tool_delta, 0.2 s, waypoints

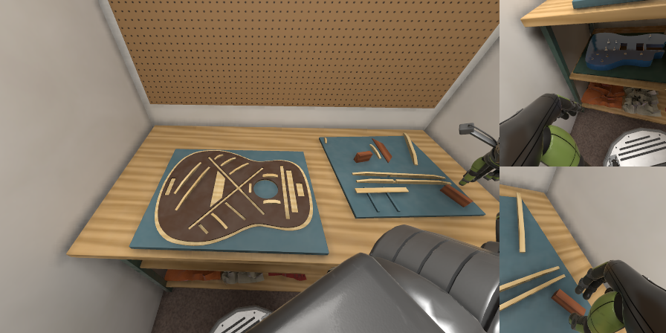R 698 457 389, 0 100 1, 89 -1 46, 28, tips 15 25 125, 24 68 125, 6 68 125, -10 40 66, -21 39 59. L -255 660 -76, 37 92 11, 59 -14 -80, 96, tips 15 12 123, 21 -106 124, 4 -106 125, -13 -107 122, -28 -104 102. Base. Head -29 46. Camera 1433, 0 72 70, 100 0 0

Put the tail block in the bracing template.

R479530512499500507501t500500500m500500500r500500500l500500500 L500500500500500500500t500500500 B500500500 E501500
